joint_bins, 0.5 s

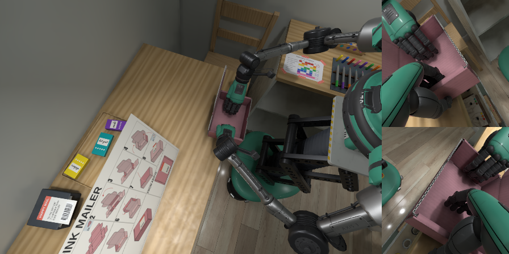R joints 38 33 -51 98 67 -77 -50, 410 -65 825, 3 -16 -99, -8 98 -16, 86, tips 15 -4 124, 21 97 125, 4 97 125, -12 98 121, -27 98 106. L joints 18 35 -26 103 69 -79 -58, 399 132 825, 0 1 -100, -6 100 1, 14, tips 15 -45 122, 21 -74 124, 4 -75 124, -12 -74 121, -27 -86 110. Torso joints 304. Base. Camera 472 416 1570, 11 -36 -93, -93 -36 2

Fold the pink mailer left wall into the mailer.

128 128 128 128 128 128 128 253 128 128 128 128 128 128 128 128 128 128 128 128 128 128 128 128 128 128 128 128 128 128 0 128 126 128 128 130 129 128 130 127 128 131 127 128 128 128 128 128 128 128
